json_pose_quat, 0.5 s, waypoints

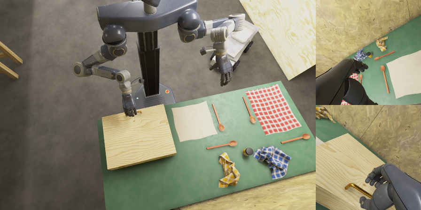R 381 -207 1028, 17 0 -99, 98 -2 17, 36, tips 16 22 124, 21 73 125, 4 74 125, -12 76 122, -27 78 110. L 373 305 1222, 0 0 -100, -97 -24 0, 96, tips 15 12 123, 21 -106 124, 4 -106 125, -13 -107 122, -28 -104 102. Base. Camera 805 -150 2060, -38 9 -92, 24 97 0
{"right": {"position": [0.381, -0.207, 1.028], "rotation": [0.062, 0.711, 0.698, 0.060], "gripper": 0.036, "thumb": [0.016, 0.022, 0.124], "index": [0.021, 0.073, 0.125], "middle": [0.004, 0.074, 0.125], "ring": [-0.012, 0.076, 0.122], "little": [-0.027, 0.078, 0.110]}, "left": {"position": [0.373, 0.305, 1.222], "rotation": [0.000, -0.787, 0.617, 0.001], "gripper": 0.096, "thumb": [0.015, 0.012, 0.123], "index": [0.021, -0.106, 0.124], "middle": [0.004, -0.106, 0.125], "ring": [-0.013, -0.107, 0.122], "little": [-0.028, -0.104, 0.102]}, "base": [0.000, 0.000, 0.000]}

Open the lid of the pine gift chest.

{"right": {"position": [0.386, -0.208, 1.001], "rotation": [0.066, 0.711, 0.697, 0.061], "gripper": 0.040, "thumb": [0.015, 0.019, 0.125], "index": [0.021, 0.075, 0.126], "middle": [0.004, 0.074, 0.126], "ring": [-0.012, 0.075, 0.122], "little": [-0.027, 0.077, 0.110]}}
